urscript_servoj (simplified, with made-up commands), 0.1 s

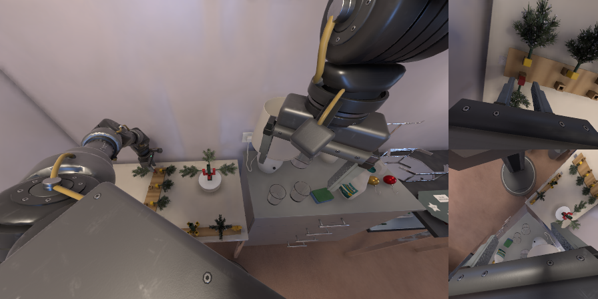R joints 140 4 -88 117 -68 46 -147, 317 -1 649, 0 0 -100, 0 100 0, 110. L joints 58 55 -125 38 -31 29 -140, 395 705 84, 0 -1 -100, -83 -56 0, 35. Torso joints 935. Base. Camera 119 39 869, 59 32 -74, 48 -88 0
right: servoj([2.4369, 0.0774, -1.5281, 2.0337, -1.1850, 0.8006, -2.5703])
right: rq_move(0)
left: servoj([1.0181, 0.9663, -2.1854, 0.6617, -0.5326, 0.5082, -2.4479])
left: rq_move(174)
set_torso([0.935])
set_base([0.000, 0.000, 0.0000])

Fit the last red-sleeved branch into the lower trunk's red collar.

right: servoj([2.4368, 0.0790, -1.5273, 2.0361, -1.1849, 0.8008, -2.5691])
left: servoj([0.8618, 0.8336, -2.2270, 0.3584, -0.4132, 0.6895, -2.4176])
set_base([0.000, 0.000, 0.0001])
